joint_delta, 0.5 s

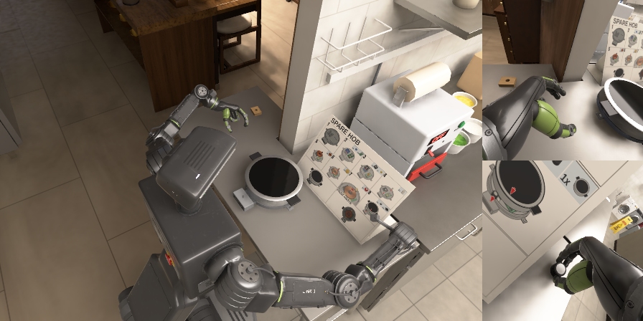R joints 60 23 -44 42 54 -52 -9, 697 -262 19, 1 0 -100, 97 26 1, 23, tips 14 27 124, 24 65 126, 6 64 125, -10 40 59, -21 40 54. L joints 13 54 16 68 99 -81 -9, 460 472 111, 0 -74 -67, -100 -1 1, 62, tips 15 -8 125, 23 -85 125, 6 -86 125, -10 -40 66, -22 -40 59. Torso joints 459. Base. Camera -133 -484 1205, 35 54 -76, 85 -52 2

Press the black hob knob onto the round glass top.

R410649505785527434580485t502515496i499491498m500494498r500501498l500501498 L499500501501500500500500t500501500i500500500m500500500l501500500 B500500500
